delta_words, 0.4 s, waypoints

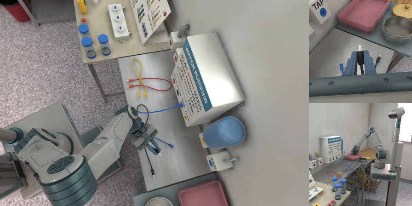R 92 838 69, 60 58 -56, -69 2 -73, 13. Base. Camera 1033, 9 94 33, 99 -10 0

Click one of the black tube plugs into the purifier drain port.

R right 24 down 11 away 139 ccw 27 close 13 B500500500
